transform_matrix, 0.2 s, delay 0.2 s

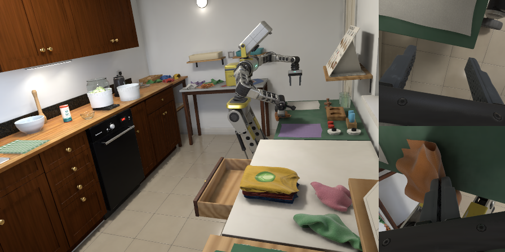R 324 -201 832, -2 69 -73, 2 -73 -69, 2. L 379 304 949, 0 -21 -98, -100 -1 0, 66. Base. Camera 567 -2294 1501, -41 86 -31, 91 39 -14
right matrix: 1.000 0.020 -0.021 0.324 0.029 -0.726 0.688 -0.201 -0.001 -0.688 -0.726 0.832; gripper: 0.002
left matrix: 0.007 -1.000 -0.002 0.379 -0.978 -0.006 -0.208 0.304 0.208 0.003 -0.978 0.949; gripper: 0.066
base: 0.000 0.000 0.000

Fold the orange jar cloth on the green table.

right matrix: 1.000 0.020 -0.020 0.326 0.028 -0.758 0.652 -0.194 -0.003 -0.652 -0.758 0.844; gripper: 0.000
left matrix: 0.007 -1.000 -0.002 0.379 -0.978 -0.006 -0.208 0.303 0.208 0.003 -0.978 0.949
